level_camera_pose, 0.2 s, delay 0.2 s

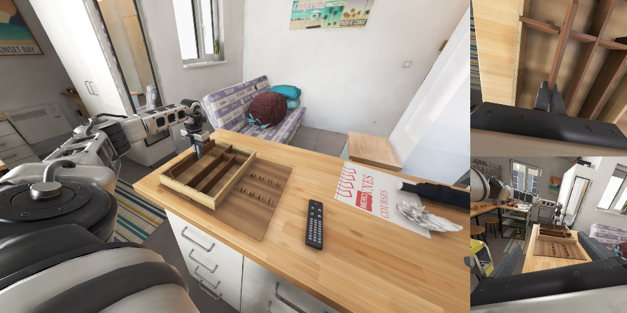R 324 187 128, -82 7 57, 50 -42 76, 110. L -159 392 582, 1 100 2, 87 0 -49, 5. Base. Camera 471, 0 56 83, 100 0 0
R581547282418507557550458576110 L460598396501600502587500451005 B500500500

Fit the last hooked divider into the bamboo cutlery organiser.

L460600396501600502587500451000
